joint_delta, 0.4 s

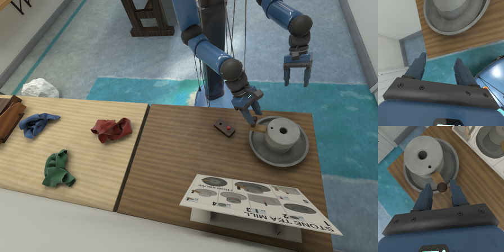R joints -5 4 100 12 -72 159, 573 -127 180, 52 24 -82, 43 -90 0, 42. L joints -12 -8 111 1 -69 132, 497 124 166, 55 -13 -83, -74 -53 -41, 66. Torso joints 816. Base. Camera 859 -418 830, -49 4 -87, 36 92 -16

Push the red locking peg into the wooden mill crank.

R533464628465406482500 L384542416532550629472 B500500500
